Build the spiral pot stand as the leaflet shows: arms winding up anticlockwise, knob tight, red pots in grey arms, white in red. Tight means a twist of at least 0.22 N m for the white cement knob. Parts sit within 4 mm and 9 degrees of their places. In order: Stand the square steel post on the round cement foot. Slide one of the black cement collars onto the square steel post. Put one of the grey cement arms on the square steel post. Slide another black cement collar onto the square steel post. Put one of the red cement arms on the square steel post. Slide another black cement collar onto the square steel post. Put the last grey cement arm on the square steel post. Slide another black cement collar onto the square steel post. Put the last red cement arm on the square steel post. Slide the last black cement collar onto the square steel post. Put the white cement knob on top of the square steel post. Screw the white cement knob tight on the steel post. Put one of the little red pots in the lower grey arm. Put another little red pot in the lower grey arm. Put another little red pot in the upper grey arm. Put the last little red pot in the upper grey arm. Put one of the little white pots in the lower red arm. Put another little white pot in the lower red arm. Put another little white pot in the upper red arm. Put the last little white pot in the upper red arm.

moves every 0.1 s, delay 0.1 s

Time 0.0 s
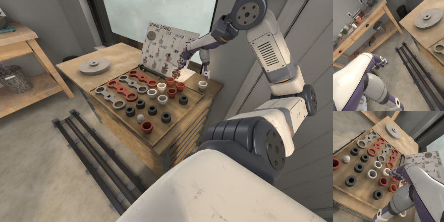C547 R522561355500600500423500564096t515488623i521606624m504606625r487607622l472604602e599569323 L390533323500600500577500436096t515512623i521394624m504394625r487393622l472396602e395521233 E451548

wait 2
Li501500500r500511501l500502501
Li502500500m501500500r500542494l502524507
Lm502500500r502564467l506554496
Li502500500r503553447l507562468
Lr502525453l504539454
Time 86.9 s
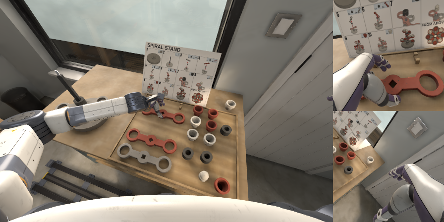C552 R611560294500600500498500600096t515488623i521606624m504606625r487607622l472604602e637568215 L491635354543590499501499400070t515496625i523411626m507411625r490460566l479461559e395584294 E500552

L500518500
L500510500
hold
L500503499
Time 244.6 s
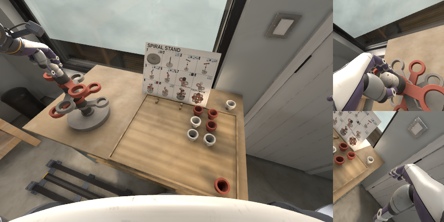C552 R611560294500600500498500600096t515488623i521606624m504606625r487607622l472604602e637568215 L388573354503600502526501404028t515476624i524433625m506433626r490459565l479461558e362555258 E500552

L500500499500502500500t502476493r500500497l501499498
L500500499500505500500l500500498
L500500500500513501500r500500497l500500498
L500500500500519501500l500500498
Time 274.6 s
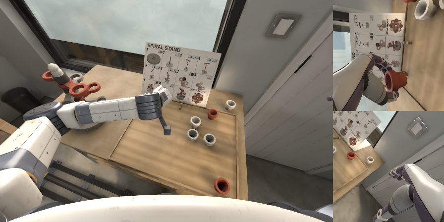C552 R611560294500600500498500600096t515488623i521606624m504606625r487607622l472604602e637568215 L484608345457577547426500432047t515485624i524423625m507423625r490458556l478458551e405583301 E500552

L439497515500482501500
L439499515500482500500e468491480
L439501515500483500500e469490479
L439501515500483500500e471490479
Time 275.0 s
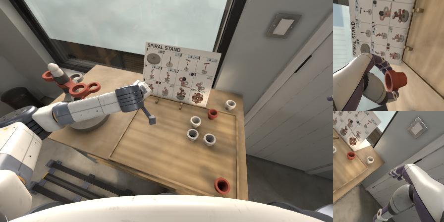C552 R611560294500600500498500600096t515488623i521606624m504606625r487607622l472604602e637568215 L461607350447577536444500417047t515485624i524423625m507423625r490458556l478458551e393580294 E500552

L439501515500482501500e474492480
L439501515500482501500e478492481
L439502515500482500500e479491481
L440502514500483500500
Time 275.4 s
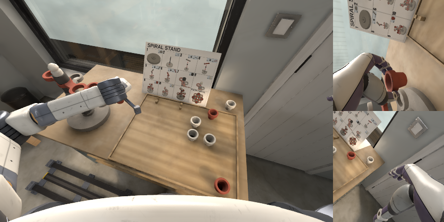C552 R611560294500600500498500600096t515488623i521606624m504606625r487607622l472604602e637567215 L434608356440577521467499406047t515485624i524423625m507423625r490458556l478458551e381576284 E500552

L444502513500485500500
L454501511500487501500
L469501508500491501500
L485500504
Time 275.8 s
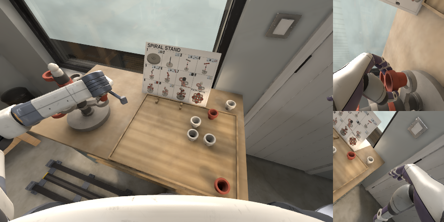C552 R611560294500600500498500600096t515488623i521606624m504606625r487607622l472604602e637568215 L416608359437577510484499401047t515485624i524423625m507423625r490458556l478458551e377574280 E500552

hold
hold
hold
hold
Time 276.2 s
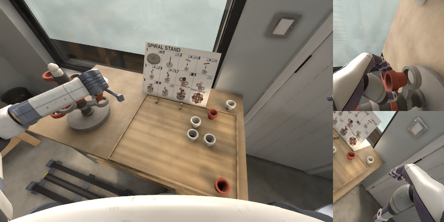C552 R611560294500600500498500600096t515488623i521606624m504606625r487607622l472604602e637568215 L412608360436577507488499401047t515485624i524423625m507423625r490458556l478458551e376574279 E500552

hold
L501500500
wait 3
L500505500500500499500
L500512501500500498500
L500518501500499498500
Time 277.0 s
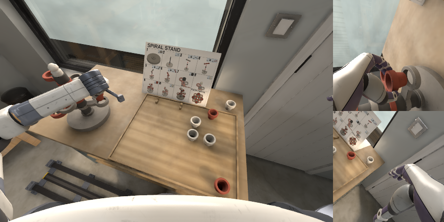C552 R611560294500600500498500600096t515488623i521606624m504606625r487607622l472604602e637567215 L412610360437577507488499401047t515485624i524423625m507423625r490458556l478458551e376574279 E500552

L500519501
L500519500
L500516500
L500510499
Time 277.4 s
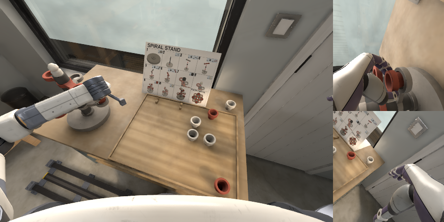C552 R611560294500600500498500600096t515488623i521606624m504606625r487607622l472604602e637567215 L412617361438578507489500401047t515485624i524423625m507423625r490458556l478458551e377577278 E500552

hold
hold
hold
Lt500491499i500505499m500505499
Lt500501500i501500500m500501500
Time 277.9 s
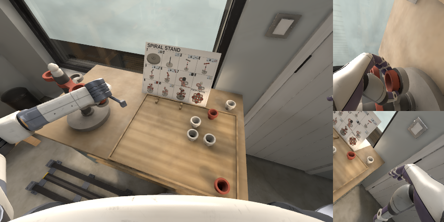C552 R611560294500600500498500600096t515488623i521606624m504606625r487607622l472604602e637568215 L412618360438578507488500401048t515485624i523423625m506423625r490458556l478458551e377578278 E500552

Lt500502500i500498500m500498500
Lt500504500i500496500m500496500
Lt500509500i500490500m500489500r500501502l500501501
Li500489500m500490500r501503503l500500503
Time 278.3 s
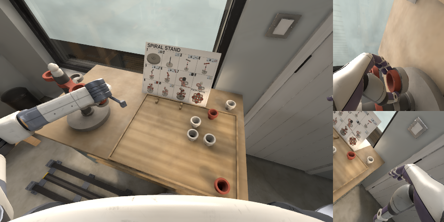C552 R611560294500600500498500600096t515488623i521606624m504606625r487607622l472604602e637568215 L412618360438578507488500401057t515490625i524418625m507418625r490458556l478458551e377578278 E500552

Lt500505500i500492500m500493500r500502506l500501503
Li500498500r500501504l501502506
Li500501500r500500503
Lr500500502l500500503
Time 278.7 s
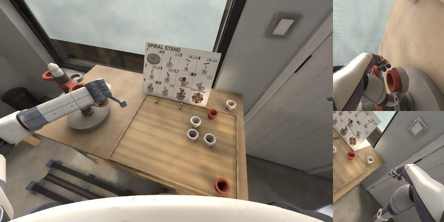C552 R611560294500600500498500600096t515488623i521606624m504606625r487607622l472604602e637567215 L412618360438578507488499401069t515495625i524410626m507412625r490460561l478460556e377578278 E500552

Lr500500502l500500502
Lr500500502
L509499500500501498500r500500502
L524500499499501496500r500500502l501500501
L541500497498502493500e516506517
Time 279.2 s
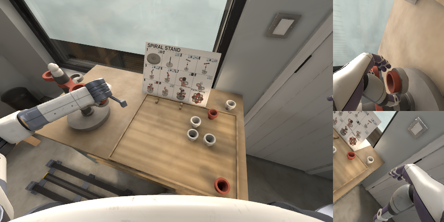C552 R611560294500600500498500600096t515488623i521606624m504606625r487607622l472604602e637568215 L414618360439579507488500401069t515495625i524411626m507412625r490460564l478461559e377578278 E500552

L554500496498502491500e522508522
L561500496498502490500e527510525
L563501495497502490500e531513525
L563501495497502490500e534513525
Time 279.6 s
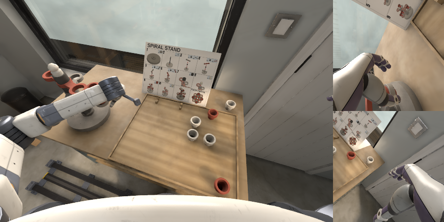C552 R611560294500600500498500600096t515488623i521606624m504606625r487607622l472604602e637567215 L434619359448585507485499401069t515495625i524411626m507412625r490460565l479461559e384581286 E500552

L563500495497502490500e535512523
L563501495498502490500e537512521
L563500495498502490500e538512519
L562501496498502489500e539512517
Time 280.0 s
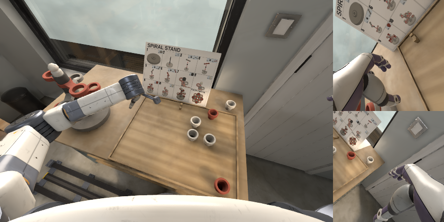C552 R611560294500600500498500600096t515488623i521606624m504606625r487607622l472604602e637568215 L459619358460592505482498402069t515495625i524411626m507412625r490460565l479461559e397586295 E500552

L563501496497502489500e541511516
L562501496497502489500e541510514
L563501495498502490500e543509513
L563501495498502490500e543508510
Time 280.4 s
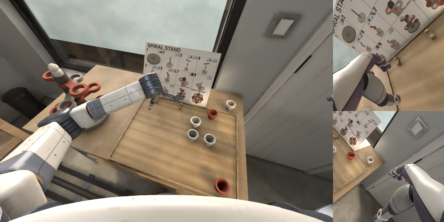C552 R611560294500600500498500600096t515488623i521606624m504606625r487607622l472604602e637567215 L483620356473596503480497402069t515495625i524411626m507412625r490460565l479461559e413590301 E500552

L563501495498502490500e543507508
L563501495498502489500e543506506
L562502495498502489500e543505504
L562501495498502489500
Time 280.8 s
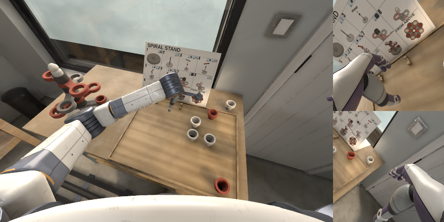C552 R611560294500600500498500600096t515488623i521606624m504606625r487607622l472604602e637567215 L507620355486599500477497403069t515495625i524411626m507412625r490460565l479461559e429592305 E500552

L563501496498502489500
L563501495498502489500e543500500
L563501495498502490500e538489504
L562501495498503490500e534477509
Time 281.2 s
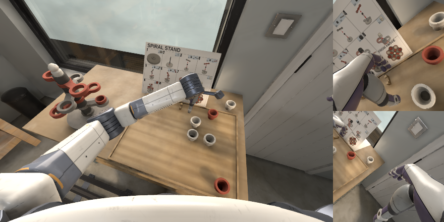C552 R611560294500600500498500600096t515488623i521606624m504606625r487607622l472604602e637567215 L531621353500600498474498403069t515495625i524411626m507412625r490460565l479461559e446593306 E500552

L562501496498502489500e533470510
L556501496498502490500e531468509
L546501497499501491500e527471507
L531500498499501494500e518479504
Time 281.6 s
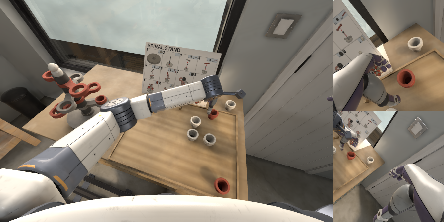C552 R611560294500600500498500600096t515488623i521606624m504606625r487607622l472604602e637567215 L555621352512599494471498404069t515495625i524411626m507412625r490460565l479461559e459584309 E500552

L515500500e509489502
hold
hold
hold
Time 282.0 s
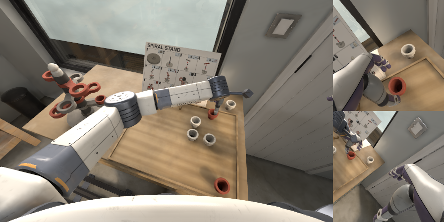C552 R611560294500600500498500600096t515488623i521606624m504606625r487607622l472604602e637567215 L561621352516598494471499404069t515495625i524411626m507412625r490460565l479461559e464578310 E500552

L500500500
hold
L500500500501503501500
L501500500503508503500e498489504
L501500500504513505500e498483506
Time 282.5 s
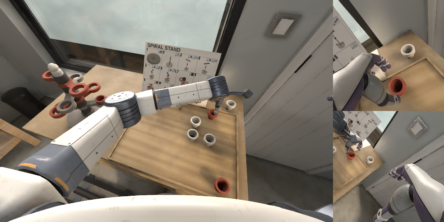C552 R611560294500600500498500600096t515488623i521606624m504606625r487607622l472604602e637567215 L561621352516599494468499405069t515495625i524411626m507412625r490460565l479461559e464578310 E500552

L501500500505516507500
L500500499506518507500
L501500499506519508500
L501500499506519507500
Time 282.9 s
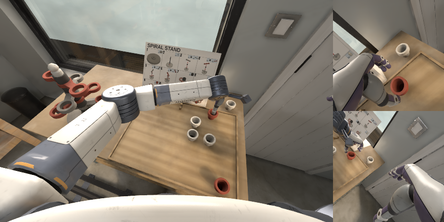C552 R611560294500600500498500600096t515488623i521606624m504606625r487607622l472604602e637568215 L561621352506600499449502414069t515495625i524411626m507412625r490460565l479461559e464573312 E500552

L501500499506519508500
L501500498506519507500
L501500499506519507500e501489503
L501501499505518507500e502495501
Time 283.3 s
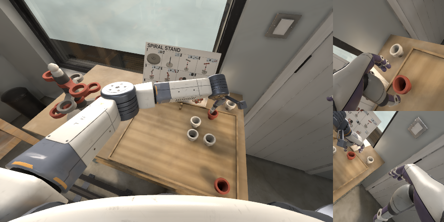C552 R611560294500600500498500600096t515488623i521606624m504606625r487607622l472604602e637568215 L561621351497600506429502430069t515495625i524411626m507412625r490460565l479461559e464571313 E500552

L501502499505517507500
L501511498504513505500
L500524499
L500533500
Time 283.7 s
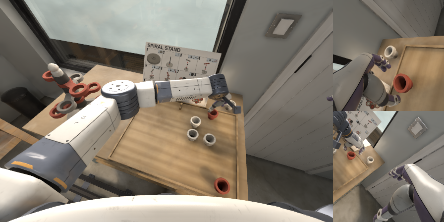C552 R611560294500600500498500600096t515488623i521606624m504606625r487607622l472604602e637568215 L561624351491599514416500445069t515495625i524411626m507412625r490460565l479461559e464569313 E500552

L500532500
L500521500500500500500
L500511499
hold
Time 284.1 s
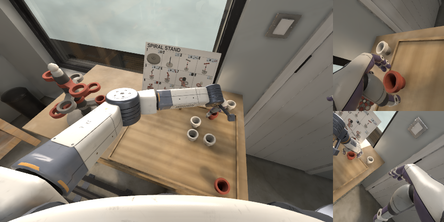C552 R611560294500600500498500600096t515488623i521606624m504606625r487607622l472604602e637568215 L561634351490599514416500446069t515495625i524411626m507412625r490460565l479461559e465575311 E500552

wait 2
Lt500496500i500504500m500505500
hold
Lt500496500i500504500m500505500
Lt500496500i500505500m500505500
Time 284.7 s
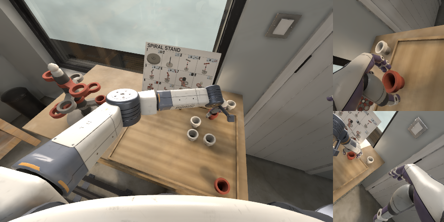C552 R611560294500600500498500600096t515488623i521606624m504606625r487607622l472604602e637568215 L561635351491599514416500446063t515493625i524414626m507415625r490460565l479461559e465576311 E500552

Lt500496500m500505500
Lt500496500i500505500m500505500
Lt500496500i500505500m500505500
Lt500496500i500505500m500505500
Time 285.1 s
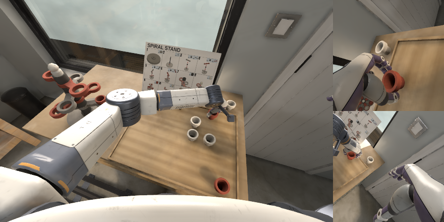C552 R611560294500600500498500600096t515488623i521606624m504606625r487607622l472604602e637568215 L561634351491599514416500446054t515489625i524419626m506421625r490460565l479461559e465576311 E500552

Lt500496500i500505500m500501500
Lt500501500i500505500m500499500
Lt500496499i500502499m500503499
Lt500489499i499505499m500507499r500499498l500500498
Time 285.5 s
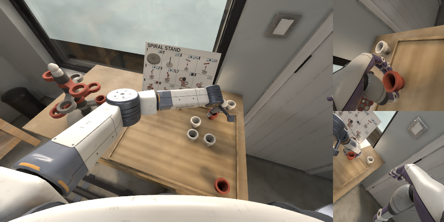C552 R611560294500600500498500600096t515488623i521606624m504606625r487607622l472604602e637568215 L561634351491599514416500446050t515488625i524423626m507422626r490460565l479461559e465576311 E500552

Lt501481498i499507499m500509498r500500497
Lt501481498l501500497
L499492500t501481497i499509499m499510498r500500497
L496477500500499500500r500500497l501500498
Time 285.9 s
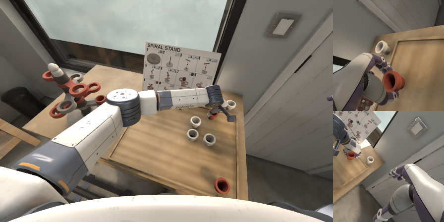C552 R611560294500600500498500600096t515488623i521606624m504606625r487607622l472604602e637568215 L561634351490599514416500446047t515486624i524424625m507423625r490460563l479460557e465576311 E500552

L485466498500495500500l500500498
L468463493500489500500m500510497r500500497l500500498
L453466490500485500500e457485512
L446468489500482500500r500499497l500499498e453485510
